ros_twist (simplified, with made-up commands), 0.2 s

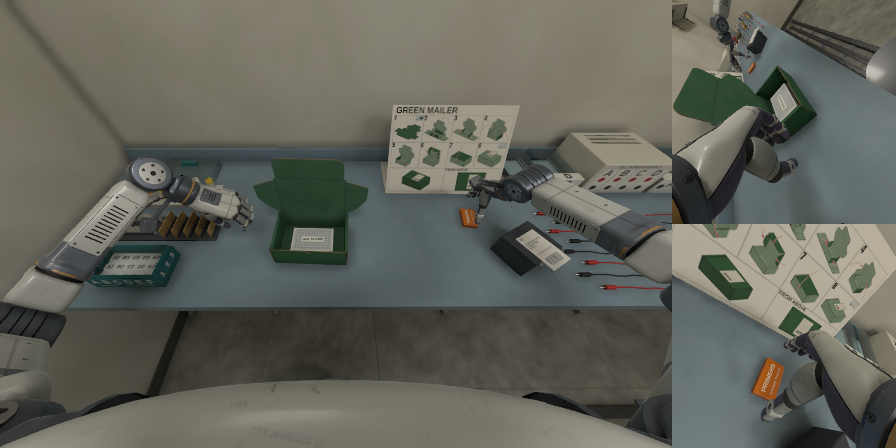R 640 -451 69, 0 0 -100, 98 -18 0, 96, tips 15 -12 123, 21 104 125, 4 107 125, -13 107 121, -27 101 104. L 519 273 128, 20 -1 -98, 4 100 0, 33, tips 15 -23 124, 21 -71 125, 4 -71 125, -13 -72 121, -27 -73 109. Base. Head 0 52. Camera 125 -1 636, 62 0 -79, 0 -100 0

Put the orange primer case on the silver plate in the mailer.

right_twist: {linear: {x: 0.004, y: -0.015, z: -0.008}, angular: {x: 0.00, y: 0.00, z: 0.00}}
right_gripper: {position: 0.096}
right_thumb: {thumb_x: 0.000, thumb_y: 0.000, thumb_z: 0.000}
right_index: {index_x: 0.000, index_y: 0.000, index_z: 0.000}
right_middle: {middle_x: 0.000, middle_y: 0.000, middle_z: 0.000}
right_ring: {ring_x: 0.000, ring_y: 0.000, ring_z: 0.000}
right_little: {little_x: 0.000, little_y: 0.000, little_z: 0.000}
left_twist: {linear: {x: 0.000, y: 0.000, z: 0.000}, angular: {x: 0.00, y: 0.00, z: 0.00}}
left_gripper: {position: 0.033}
left_thumb: {thumb_x: 0.000, thumb_y: 0.000, thumb_z: 0.000}
left_index: {index_x: 0.000, index_y: 0.000, index_z: 0.000}
left_middle: {middle_x: 0.000, middle_y: 0.000, middle_z: 0.000}
left_ring: {ring_x: 0.000, ring_y: 0.000, ring_z: 0.000}
left_little: {little_x: 0.000, little_y: 0.000, little_z: 0.000}
cmd_vel: {linear: {x: 0.000, y: 0.000}, angular: {z: 0.00}}
head: {pan: 0.00, tilt: 0.00}
